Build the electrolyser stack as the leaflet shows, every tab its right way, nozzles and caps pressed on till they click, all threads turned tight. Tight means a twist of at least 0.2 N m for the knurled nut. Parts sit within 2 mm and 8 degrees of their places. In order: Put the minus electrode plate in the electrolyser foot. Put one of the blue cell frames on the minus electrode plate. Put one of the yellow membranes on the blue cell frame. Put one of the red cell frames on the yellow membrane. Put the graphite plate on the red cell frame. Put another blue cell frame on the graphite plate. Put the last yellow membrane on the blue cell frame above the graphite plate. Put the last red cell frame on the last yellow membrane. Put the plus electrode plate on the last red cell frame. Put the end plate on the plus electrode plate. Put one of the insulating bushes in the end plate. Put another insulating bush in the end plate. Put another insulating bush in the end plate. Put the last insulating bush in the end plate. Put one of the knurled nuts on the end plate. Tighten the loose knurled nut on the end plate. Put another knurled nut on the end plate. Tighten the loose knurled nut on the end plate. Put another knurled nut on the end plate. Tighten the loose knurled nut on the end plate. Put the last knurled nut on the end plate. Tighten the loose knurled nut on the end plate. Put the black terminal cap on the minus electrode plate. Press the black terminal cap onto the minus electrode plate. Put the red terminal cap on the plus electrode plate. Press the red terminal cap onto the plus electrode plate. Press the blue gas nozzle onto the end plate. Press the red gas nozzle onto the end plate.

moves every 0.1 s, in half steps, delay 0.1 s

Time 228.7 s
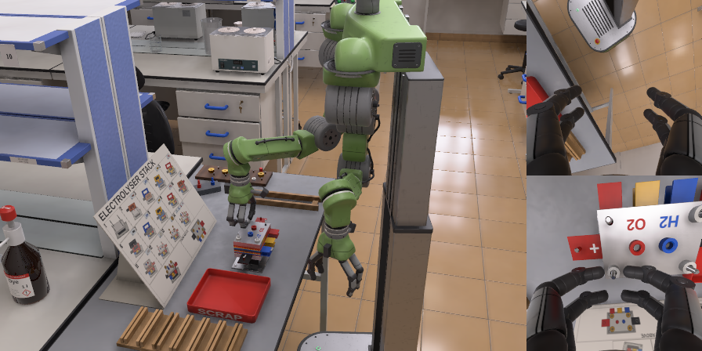C528 R474744627500600500468500405022t518481631i518519631m482517630r482483630e540685666 L537734540500600500578500438093t518554647i518446647m482445646r482555647e559691611

hold
R502494501
R502486501
R501470503
R501458507502504501500
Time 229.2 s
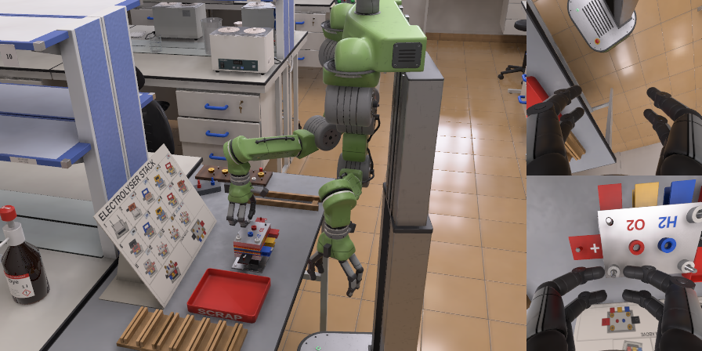C528 R474742627500600500468500405022t518481631i518519631m482518630r482482631e540685666 L537734540500600500578500438093t518554647i518446647m482445646r482555647e559691611

R502464525506516501500
R503478550512528503500
R504490577518542504500
R506498596521554503500
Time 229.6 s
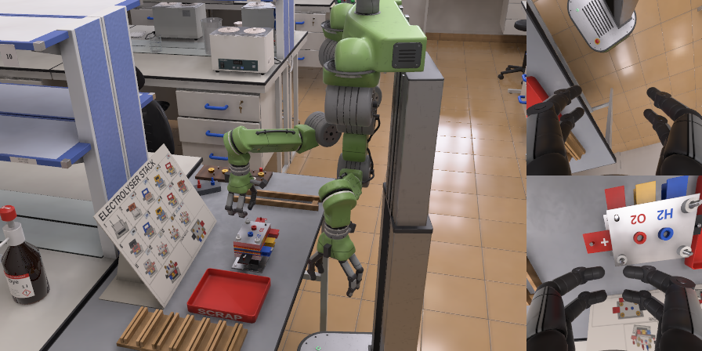C528 R474735634498600506454505411022t518481631i518519631m482519630r482482631e543681668 L537734540500600500578500438093t518554647i518446647m482445646r482555647e559691611

R506506606522560504500
R509512610525562503500
R510516608525562503500
R511518604523562502500
